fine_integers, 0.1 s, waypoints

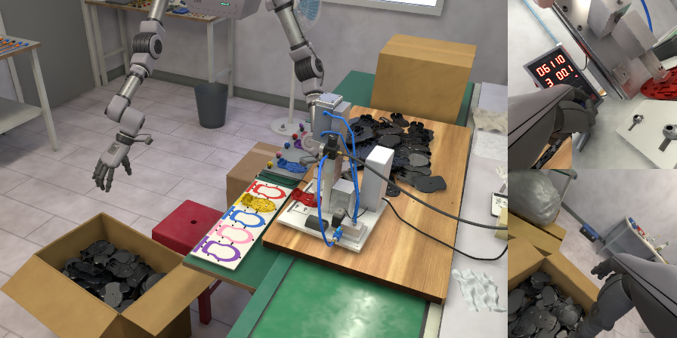R 641 -78 51, -1 -11 -99, 100 -9 0, 96, tips 15 -12 123, 26 105 124, 5 106 125, -16 106 122, -40 102 103. L 347 675 53, 23 50 -84, -36 -75 -55, 0, tips 32 -78 95, 26 -109 122, 5 -41 64, -11 -37 59, -27 -36 54. Base. Camera 1657 929 963, -77 -36 -53, -44 90 2
64056,-7756,5079,22634,20664,-1179,9600,1502,-1204,12307,2592,10543,12444,500,10634,12532,-1610,10619,12174,-3972,10202,10318,34722,67464,5316,-25070,5658,-1649,0,3243,-7833,9477,2628,-10855,12201,500,-4060,6429,-1120,-3717,5853,-2685,-3622,5436,0,0,0

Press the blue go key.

64090,-7654,5092,22655,20713,-1110,9600,1499,-1201,12307,2591,10539,12445,500,10631,12533,-1610,10615,12175,-3972,10200,10320,34668,67638,5299,-25099,5641,-1620,0,3370,-7827,9566,2611,-11057,12104,500,-4027,6433,-1078,-3684,5909,-2676,-3626,5428,49,5,1
